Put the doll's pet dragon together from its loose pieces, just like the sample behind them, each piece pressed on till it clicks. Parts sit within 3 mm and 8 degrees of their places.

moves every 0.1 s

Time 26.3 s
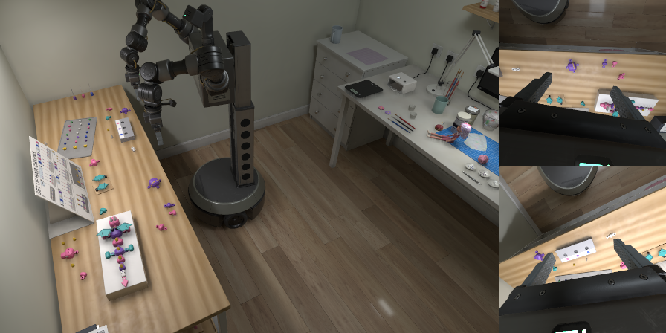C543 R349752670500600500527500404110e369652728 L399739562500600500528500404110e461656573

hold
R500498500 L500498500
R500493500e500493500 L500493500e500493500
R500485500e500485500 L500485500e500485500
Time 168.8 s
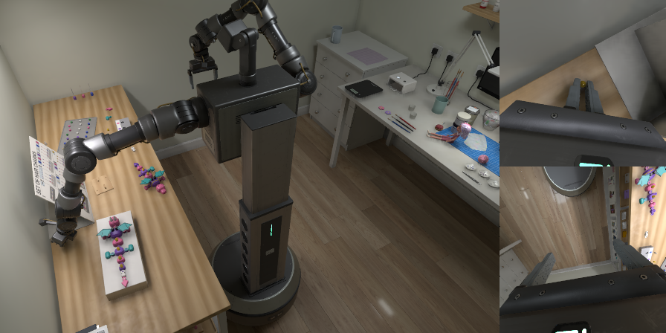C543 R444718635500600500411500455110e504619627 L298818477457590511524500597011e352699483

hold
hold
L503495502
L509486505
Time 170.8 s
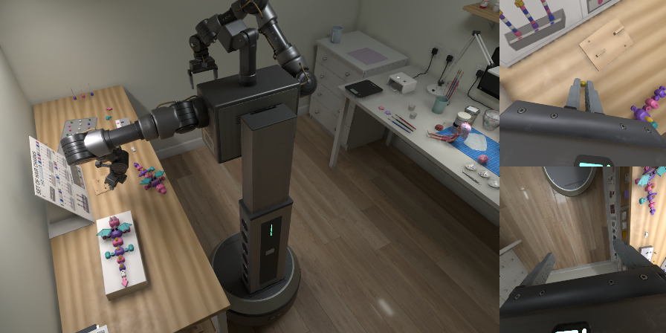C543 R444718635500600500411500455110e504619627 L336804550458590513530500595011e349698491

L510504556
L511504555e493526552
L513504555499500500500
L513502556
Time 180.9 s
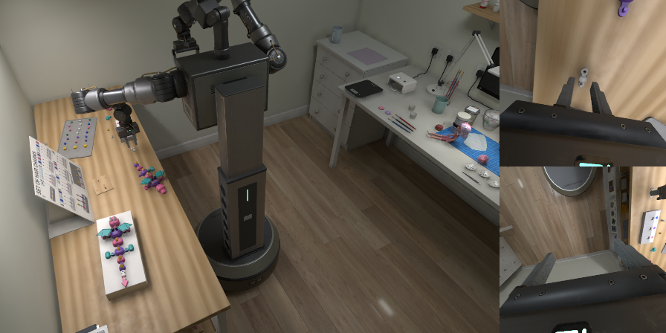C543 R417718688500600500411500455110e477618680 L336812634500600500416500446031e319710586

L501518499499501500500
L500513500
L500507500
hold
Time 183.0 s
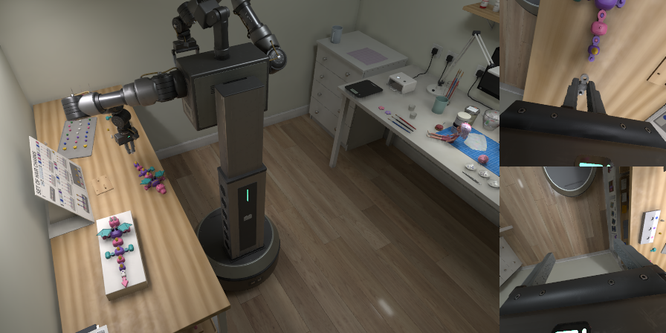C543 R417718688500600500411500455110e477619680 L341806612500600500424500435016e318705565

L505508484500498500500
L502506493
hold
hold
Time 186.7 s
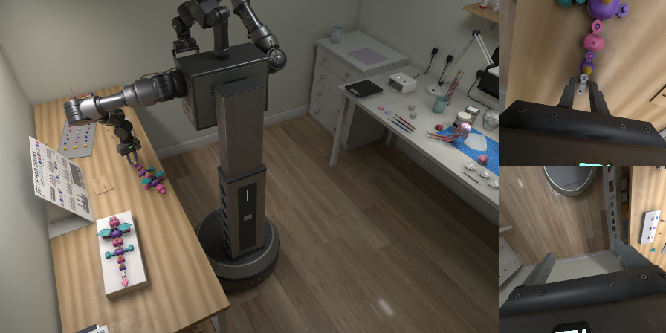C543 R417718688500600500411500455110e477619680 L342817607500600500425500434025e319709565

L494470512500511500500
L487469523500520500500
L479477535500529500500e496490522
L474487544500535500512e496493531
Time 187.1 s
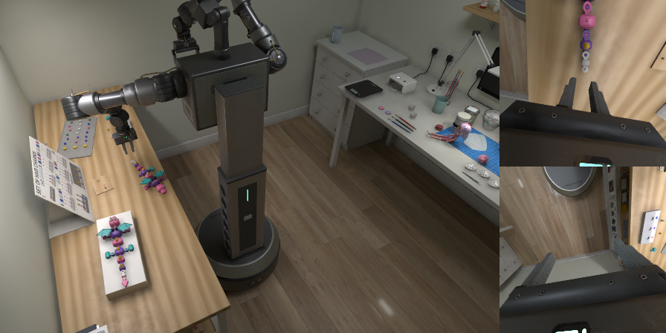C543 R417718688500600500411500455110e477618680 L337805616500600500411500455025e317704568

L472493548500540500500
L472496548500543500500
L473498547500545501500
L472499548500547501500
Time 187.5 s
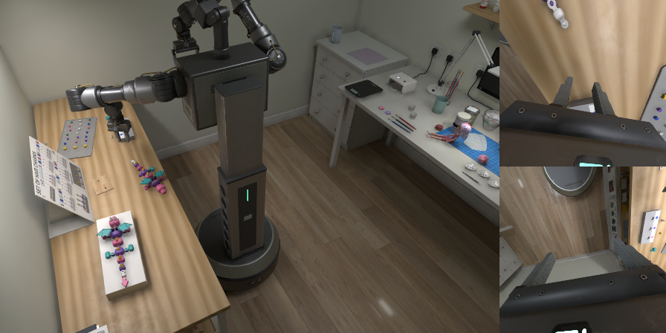C543 R417718688500600500411500455110e477618680 L326803636501600500401501515037e317704584

L472500548500547501500
L473502547500545501500e509497549
L472504548500542500500e514497551
L473505546500538500500e518501554
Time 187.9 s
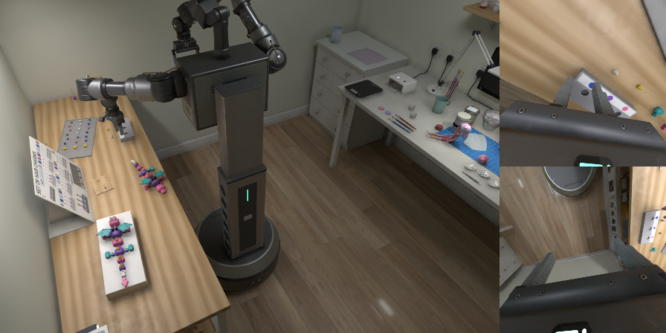C543 R417718688500600500411500455110e477618680 L314804656501600500430501571037e321703604

L476509541501532501500e520506552
L480513533501524501500
L486515522501516501500
L493515511500510501500
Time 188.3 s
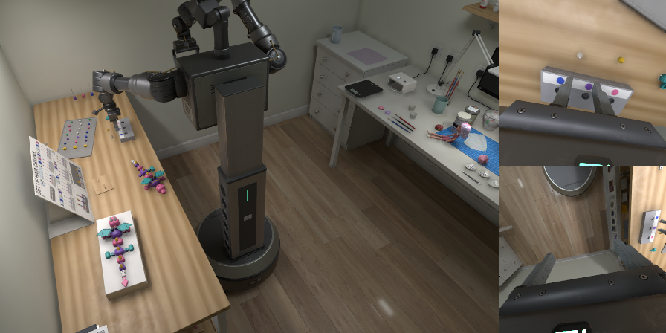C543 R417718688500600500411500455110e477618680 L306808669501600500459500591037e330707623

L497510503
hold
hold
hold
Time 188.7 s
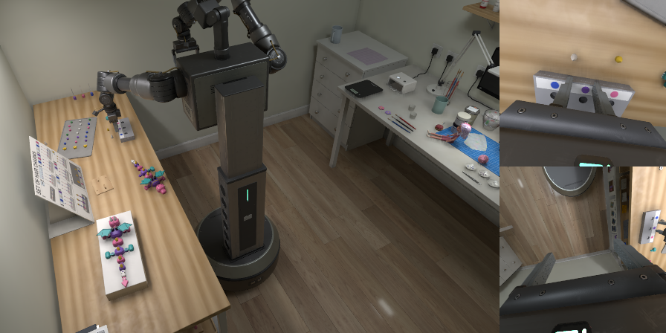C543 R417718688500600500411500455110e477618680 L305811671500600500464500593037e332709626

hold
B506500500
B517500500
B529500500
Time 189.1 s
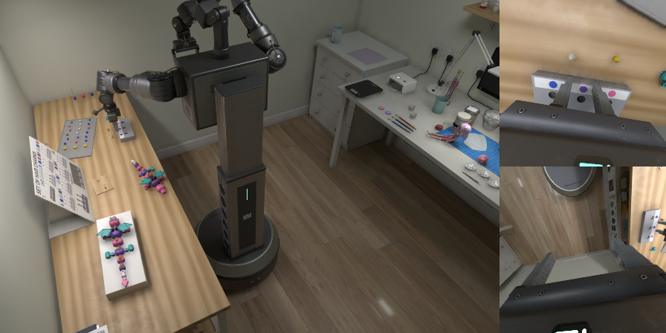C543 R416718690500600500411500455110e475618683 L304810673500600500464500593037e331709629

L499503503 B540500500
B549500500
B556500500
B562500501
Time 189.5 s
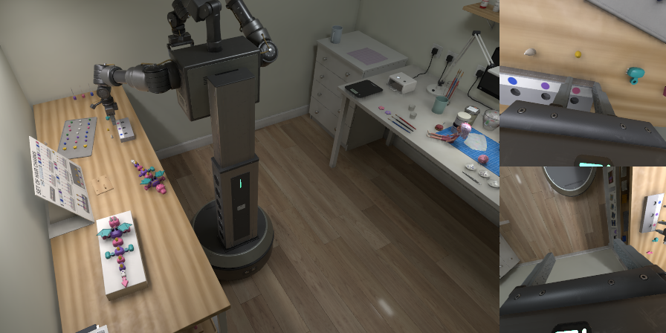C543 R408718706500600500411500455110e466618700 L296811689500600500464500593037e322709646

B564500501
B564500501
B561500500
B558500500
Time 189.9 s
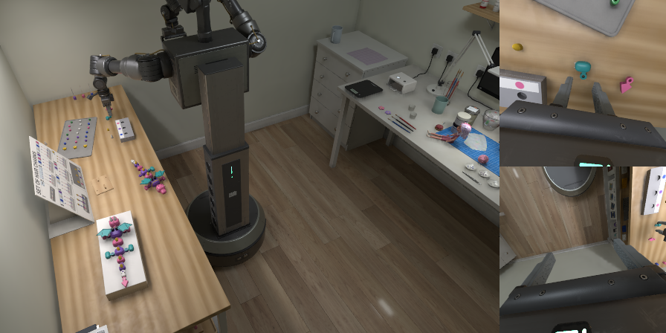C543 R393718733500600500411500455110e454618725 L282811715500600500464500593037e309709670

B550500500
B540500500
B530500500
B519500500
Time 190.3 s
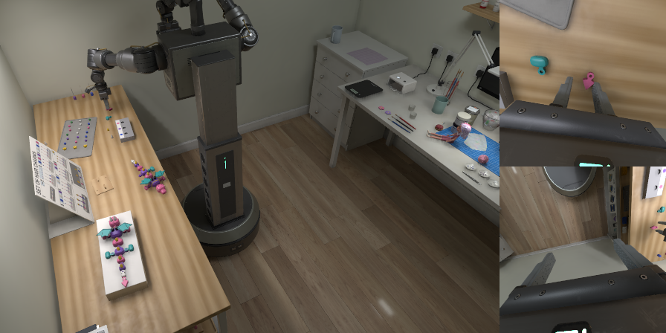C543 R385719749500600499411500455110e445618741 L274812731500600499464501593037e301709686

hold
hold
hold
hold
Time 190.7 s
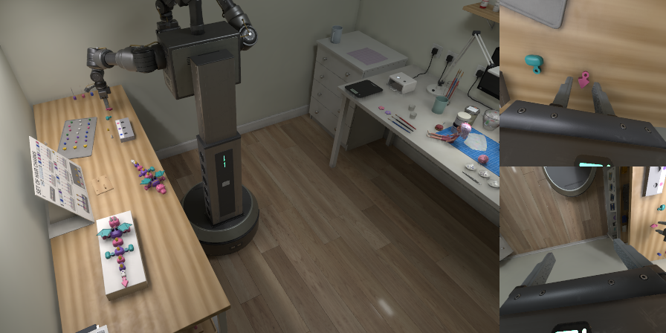C543 R384718751500600500411500455110e445618743 L273811733500600500464500593037e300709688

hold
hold
hold
hold
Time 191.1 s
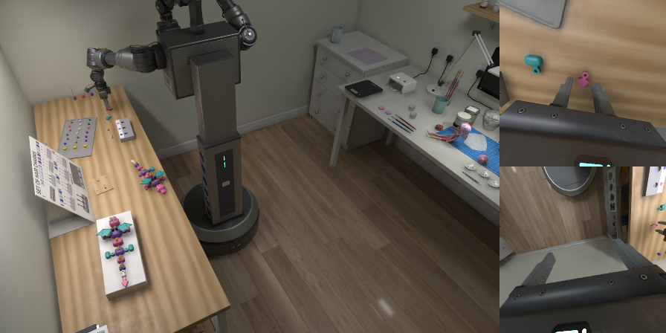C543 R384718751500600500411500455110e445618743 L273811733500600500464500593037e300709688

L501500499
L501508501500502500500
L501517503500503500500
L500519503
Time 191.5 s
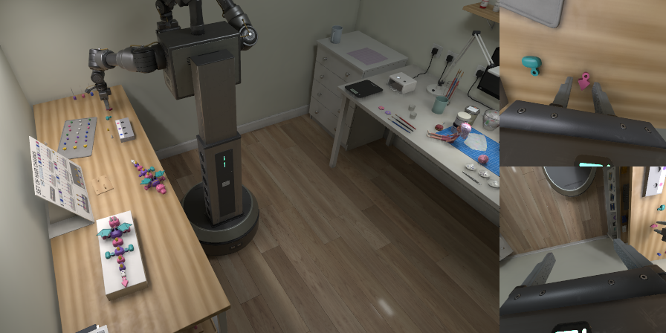C543 R384718750500600500411500455110e445618743 L273815733500600500466500594037e302712690

L500514502
L500508500
L500502500501500501463
L500500499
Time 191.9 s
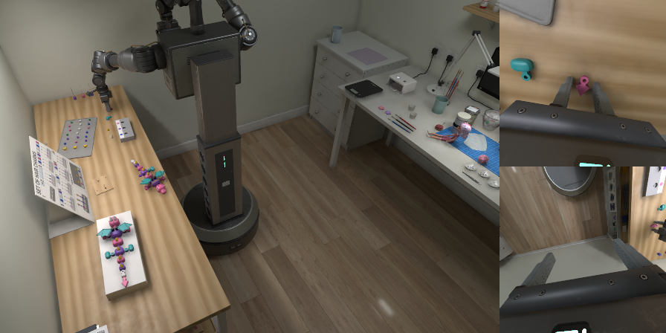C543 R384718751500600500411500455110e445618743 L273819734500600500466500594037e305715692

L500500499500500500500
hold
L501498500
L501488499500499500500
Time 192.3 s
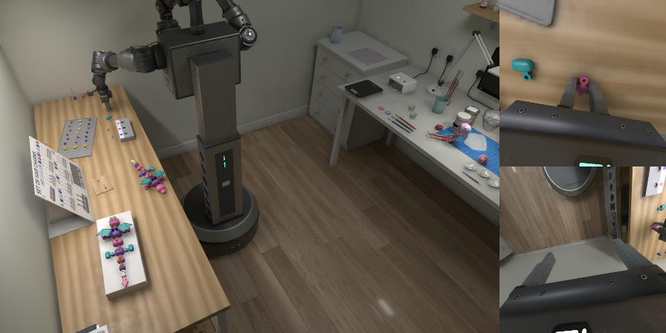C543 R384718751500600500411500455110e445618743 L273818734500600500466500594024e304715691

L503477495500496500500
L509471482500492500500
L517473467500488500500
L522478458500485499500
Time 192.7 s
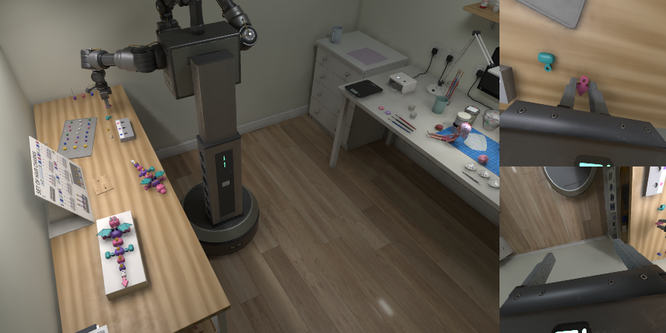C543 R384718751500600500411500455110e445618743 L276808727499600500457499590024e294706677

L526485453500482499500e477487445
L527492451500480499500
L528495450500478499500
L527497450499477499500
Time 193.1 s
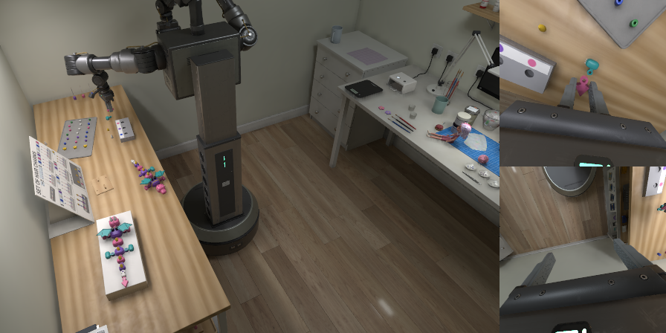C543 R384718751500600500411500455110e445619742 L287804707499600501433499575024e286702655

L527498450499476499500
L527499449500474499500
L527499449500473499500e499495457
L527499450500473499500
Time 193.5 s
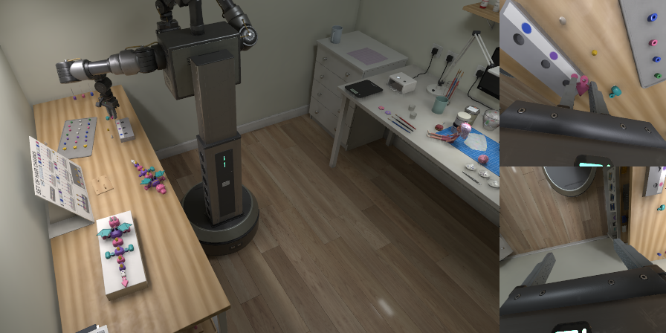C543 R384718751500600500411500455110e445619743 L298803686499600500411499545024e284702636

L527500451500474499500
L527500450499473500500
L527500451500473500500
L527501452500474499500
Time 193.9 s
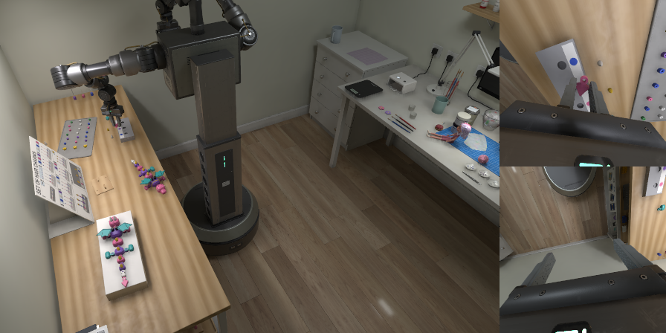C543 R384718751500600500411500455110e445618743 L309803665499600500400499508024e286700620

L527501451500474499500
L527501451500475500500
L527502451500476500500
L526503451500477499500
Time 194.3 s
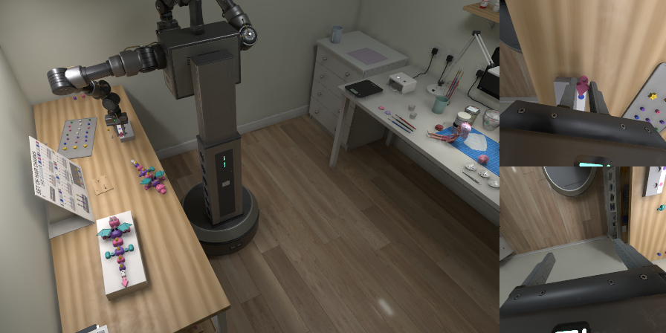C543 R384718751500600500411500455110e445618743 L319803648499600500403499476024e290696605

L526503451500477499500
L527505452501479500500
L526507453501482500500
L523510456500485500500
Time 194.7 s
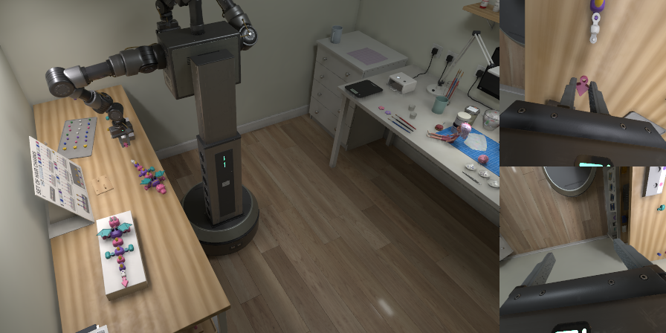C543 R384718751500600500411500455110e445618743 L332806625500600500417500444024e294691595

L519513462500487500500
L514515474500491500500
L507515487501495500500
L503510495
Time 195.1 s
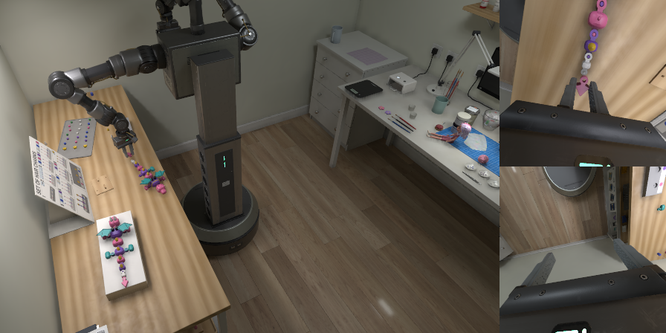C543 R384718751500600500411500455110e445618743 L338812613500600500426500433024e294695596

L501503499500499500500
hold
hold
L500505501500501500500
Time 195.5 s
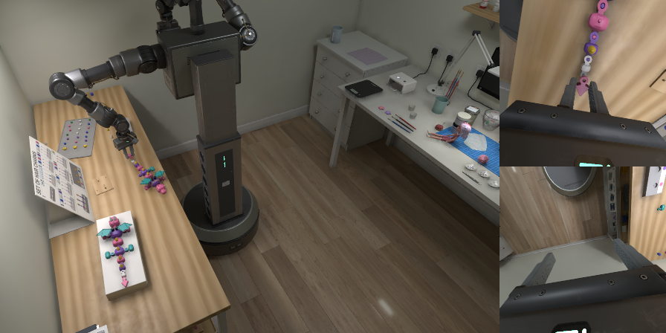C543 R384718751500600500411500455110e445618743 L338813612500600500427500432024e294696596

L499510502
L499510502500501500500
L500506501
L501504500
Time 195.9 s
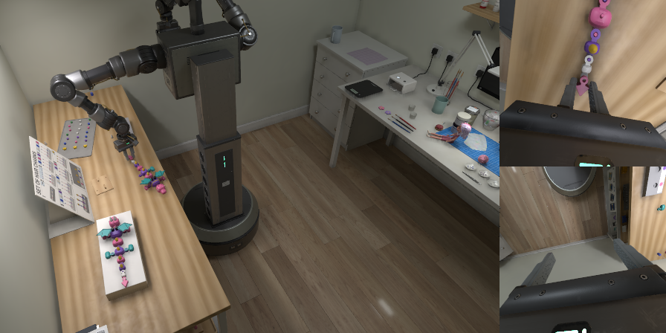C543 R384718751500600500411500455110e445618743 L338816613500600500426500433024e293699598

L500503499
L500503500
L500504500
L500507500
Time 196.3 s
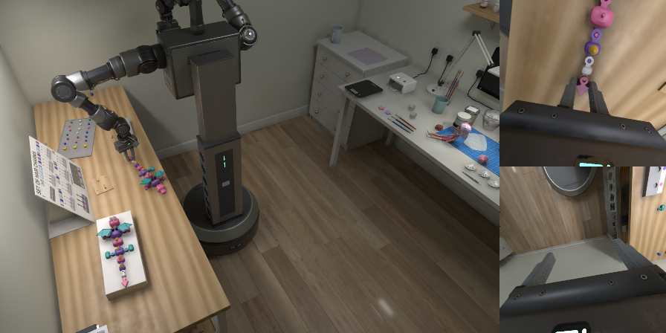C543 R384718751500600500411500455110e445618743 L338818613500600500426500433024e293701599

L500508500
L501506500
hold
L500503500
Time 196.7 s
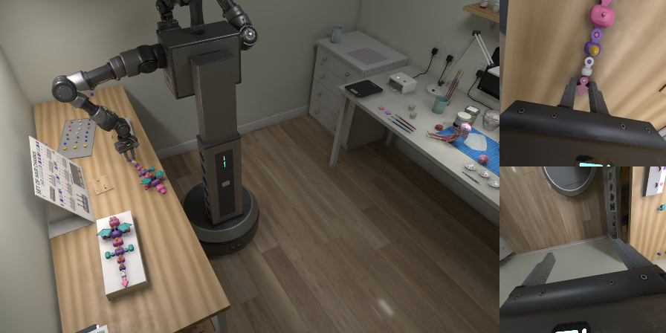C543 R385718751500600500411500455110e444618743 L338819613499600500426499433024e293702599

L500500500
L500497500
L501495500
L501495501
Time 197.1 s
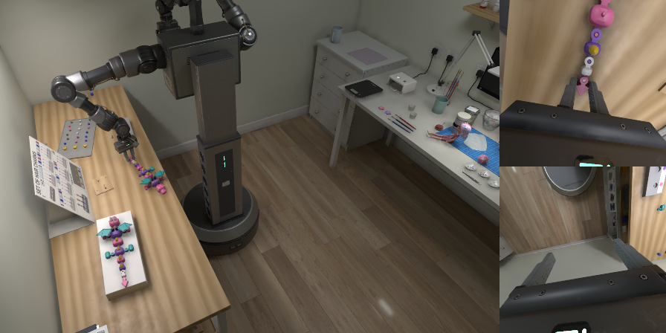C543 R384718751500600500411500455110e445618743 L338818613500600500426500433024e293701599

hold
hold
hold
hold
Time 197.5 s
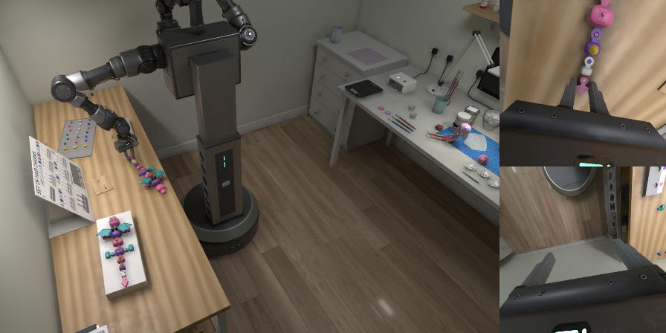C543 R384718751500600500411500455110e445618743 L338817613500600500426500433024e293700598

hold
L501502500
L501503500
L500503500
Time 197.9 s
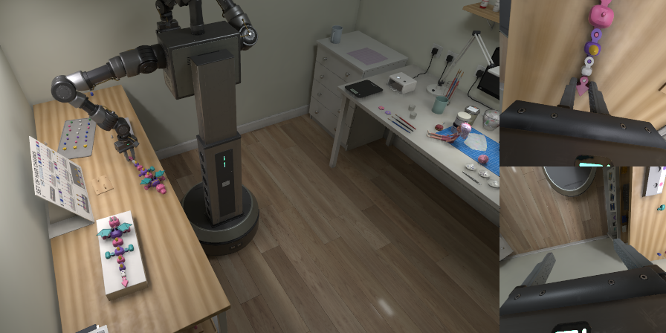C543 R384718751500600500411500455110e445618743 L338818613500600500426500433024e293701599

L500501500500500500510
L500500500500500500508
hold
hold
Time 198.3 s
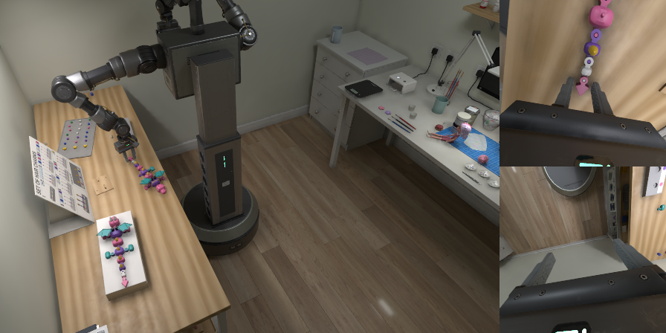C543 R384718751500600500411500455110e445618743 L338818613500600500426500433032e293701599

L500498500
L500487500
L496475501501499500500
L483467505502497501500
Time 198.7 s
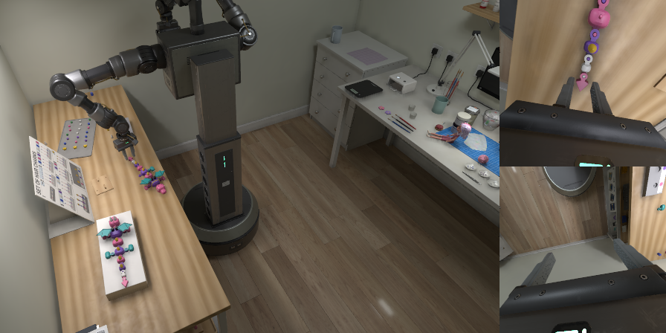C543 R384718751500600500411500455110e445618743 L337813613500600500426500433032e294696596

L469466509502496502500
L456472512503495503500e511455483
L448481514503494503493e509467489
L444490514503493504500e507480492
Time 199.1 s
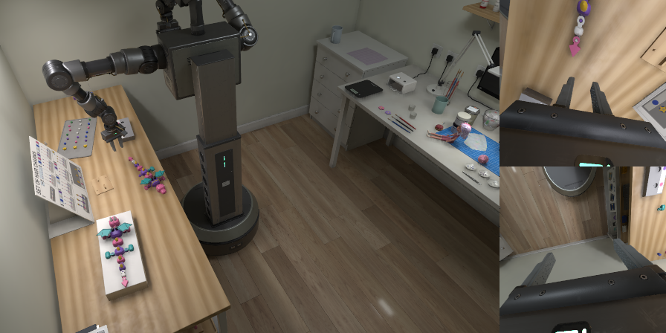C543 R385718751500600500411500455110e445619742 L321802617496600504431500428026e298678588

L441493516504493505500
L443496515504493505500
L443496515503492505500
L442498516504491505500
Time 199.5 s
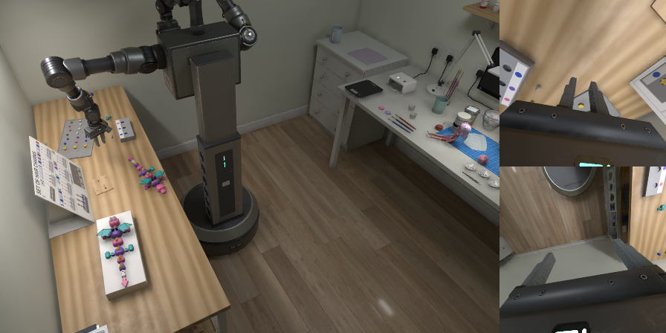C543 R384718751500600500411500455110e445619742 L296799624489599509439500421025e300675587

L442498516504491505500
L443499515503491506500
L441499515503491507500
L442500515504491506500
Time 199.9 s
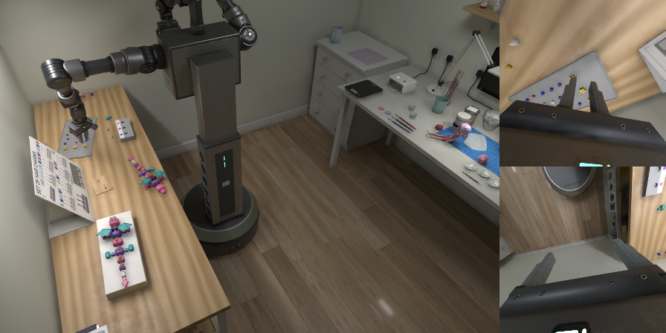C543 R384718751500600500411500455110e445619742 L272799630480597512450500413025e297679589

L442499515503491506500
L442500516503492507500
L442501515502492507500
L443502514502492506500
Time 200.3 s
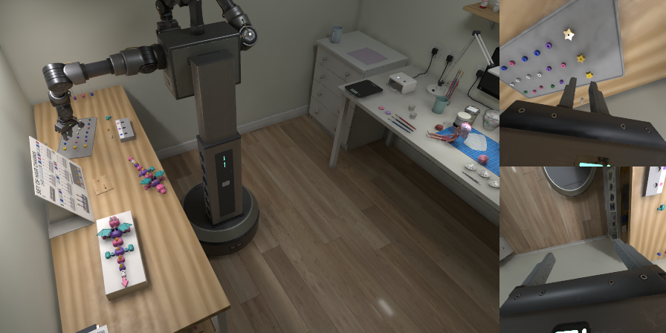C543 R384718751500600500411500455110e445619742 L247799637470595513461500408025e294686595

L442502515502492506500
L443503514502493506500
L444506514501494505500
L447510513501495505500
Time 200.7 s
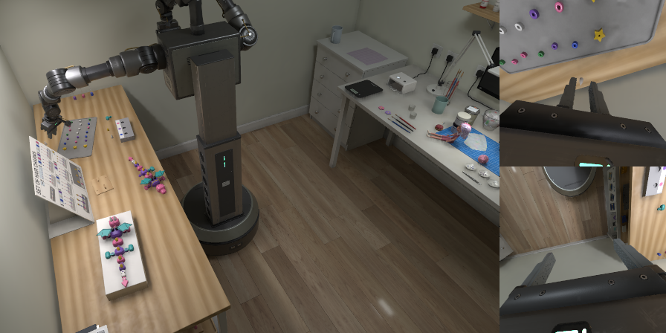C543 R384718751500600500411500455110e445619742 L223801642462592512471501404025e290697606

L454514512500495504500
L469516508500497503500e496527537
L483515505500498502500
L493509501
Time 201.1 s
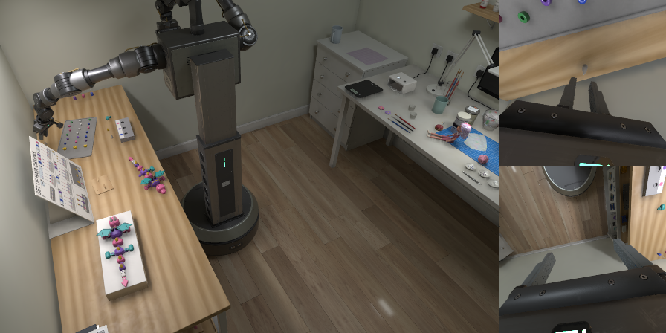C543 R384718751500600500411500455110e445618743 L209807646458590511476501403025e288709621

L499504500
hold
hold
L501512500
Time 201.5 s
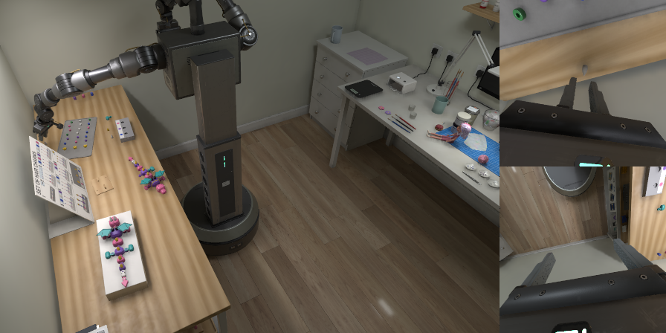C543 R384718751500600500411500455110e445618743 L208808646458590511476500403025e288710623

L501523500
L501525500
L499518500
L500510500
